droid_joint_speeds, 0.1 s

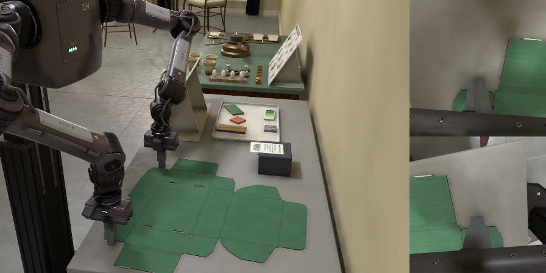R joints 69 51 -116 106 -52 -24 42, 339 -226 792, 1 -1 -100, -99 -14 0, 0. L joints 66 49 -117 113 -53 -32 66, 281 190 792, 0 1 -100, 99 13 0, 0. Torso joints 821. Base. Camera 886 -994 1546, -32 84 -44, 93 36 2

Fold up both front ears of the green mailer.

[0.05, -0.16, 0.08, -0.16, -0.32, 0.30, 0.13, 0.99, 0.04, -0.06, 0.12, -0.11, -0.22, 0.36, 0.10, 1.00, -0.001, 0.000, 0.000, 0.00]
